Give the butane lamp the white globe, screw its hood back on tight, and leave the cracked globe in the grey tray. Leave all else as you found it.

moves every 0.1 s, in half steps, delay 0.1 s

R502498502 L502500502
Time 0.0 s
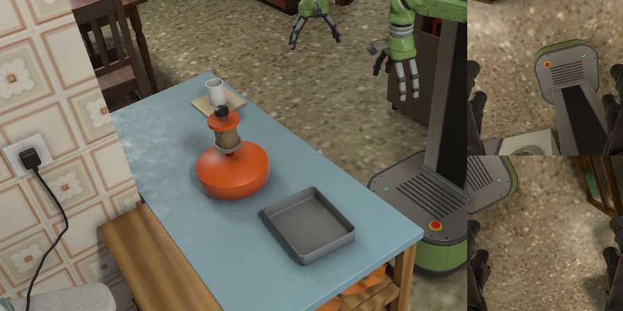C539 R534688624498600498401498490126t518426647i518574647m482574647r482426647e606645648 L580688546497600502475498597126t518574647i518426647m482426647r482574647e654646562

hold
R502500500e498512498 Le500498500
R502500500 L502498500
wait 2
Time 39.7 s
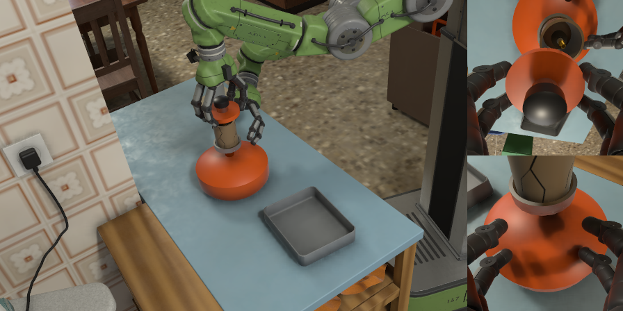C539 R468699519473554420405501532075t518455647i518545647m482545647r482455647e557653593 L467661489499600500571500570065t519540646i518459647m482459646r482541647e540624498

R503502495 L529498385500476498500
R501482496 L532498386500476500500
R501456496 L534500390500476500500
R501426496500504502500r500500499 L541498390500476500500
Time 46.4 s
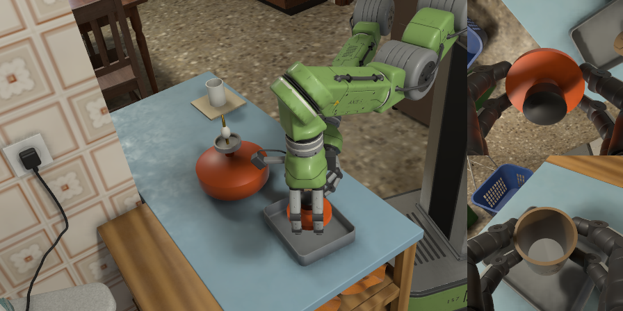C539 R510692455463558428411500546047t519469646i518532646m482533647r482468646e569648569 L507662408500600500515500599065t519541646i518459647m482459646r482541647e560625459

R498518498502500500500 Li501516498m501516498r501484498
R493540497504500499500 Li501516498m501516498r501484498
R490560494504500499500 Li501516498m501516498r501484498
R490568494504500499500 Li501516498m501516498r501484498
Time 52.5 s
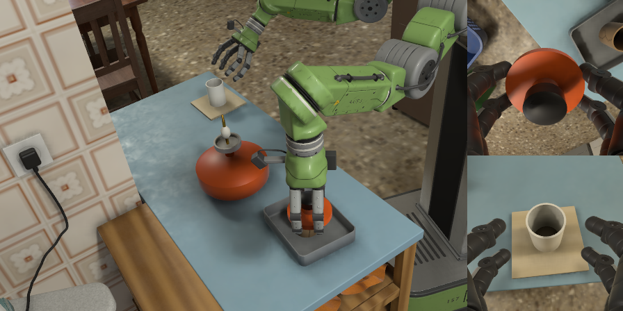C539 R458697606433564463452500588078t519454647i518548647m482548647r482453647e574655607 L508662408500600500515500599065t519541646i518459647m482459646r482541647e560625459

R468556485t500501500m500496500 Li502516498m502516498r502484498
R470552484t500502500i500496500m500496500 Li502516498m502516498r502484498
R477540487t500503500i500498500 Li502516498m502516498r502484498
R484528491t500501500i500497500m500497500r500504500 Li502516498m502516498r502484498
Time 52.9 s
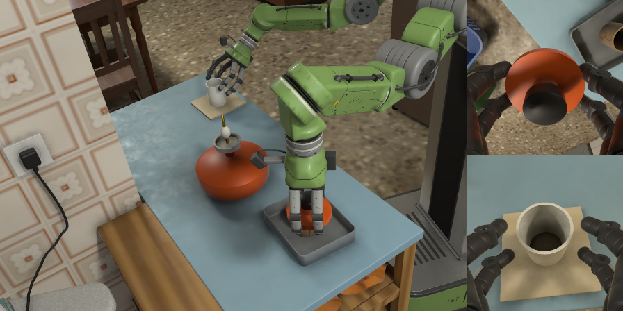C539 R451708602433564463452501588072t519456647i518543647m482543647r482457647e568656608 L507662408500600500515500599065t519541646i518459647m482459646r482541647e560625459

R493514497t500505500i500491499m500491499r500509499 Li502516498m502516498r502484498
Rt500501500i500500499m500500499r500499500 Li502516498m502516498r502484498
R502498502i500502500m500502500r500497500 Li502516498m502516498r502484498
Li502516498m502516498r502484498
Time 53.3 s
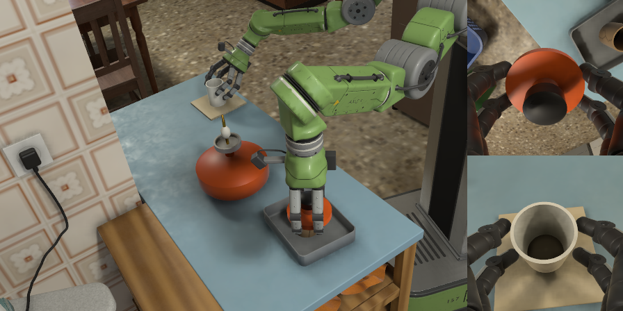C539 R450710602433564463453500588067t519458647i518541646m482541646r482459647e567656608 L507662408500600500515500599065t519541646i518459647m482459646r482541647e560625459

Rt500503500i500496500m500496500r500504500 Li502516498m502516498r502484498
Rt500509500i500490500m500490500r500510500 Li502516498m502516498r502484498
Rt500512500i500488500m500488500r500512500 Li502516498m502516498r502484498
Rt500512500i500488500m500488500r500512500 Li502516498m502516498r502484498
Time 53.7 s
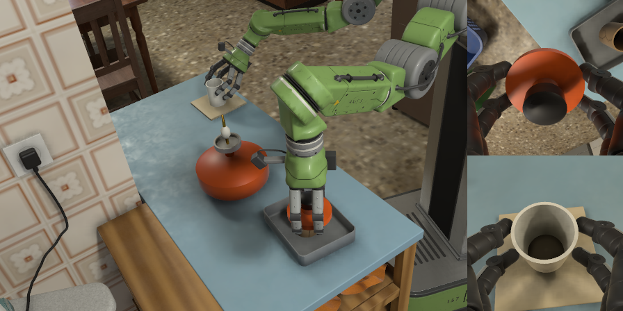C539 R450710602433564463453500588052t519465647i518534646m482534647r482466647e567656608 L507662408500600500515500599065t519541646i518459647m482459646r482541647e560625459

Rt500512500i500488500m500496500r500512500 Li502516498m502516498r502484498
Rt500502499i500496499m500495499r500504499 Li502516498m502516498r502484498
Rt500505498i500490497m500489497r500509497 Li502516498m502516498r502484498
Rt500508497i500484495m500483496r500513496 Li502516498m502516498r502484498
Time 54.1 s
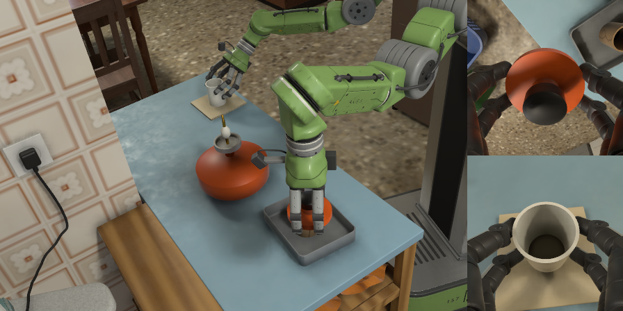C539 R450710602433564464453500588049t519467647i518533647m482533647r482468647e567656608 L508662408500600500515500599065t519541646i518459647m482459646r482541647e560625459

R500496502i500486497m500485497 Li502516498m502516498r502484498
R502476500 Li502516498m502516498r502484498
R503450493 Li502516498m502516498r502484498
R504424474500498500500 Li502516498m502516498r502484498
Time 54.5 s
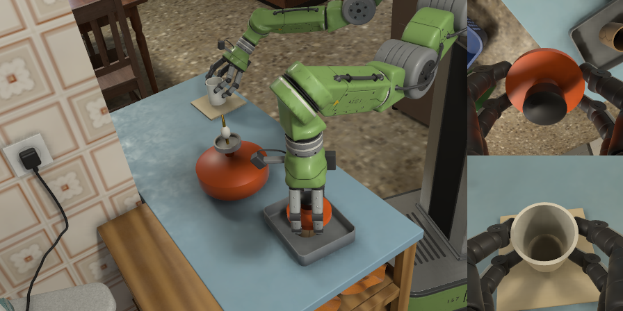C539 R450705601433564464453500588048t519468646i518532646m482532646r482468646e568655608 L507662408500600500515500599065t519541646i518459647m482459646r482541647e560625459

R510412453500496500500 Li502516498m502516498r502484498
R513416429500494500500 Li502516498m502516498r502484498
R515428412500492500500 Li502516498m502516498r502484498
R515438404498490500500 Li502516498m502516498r502484498
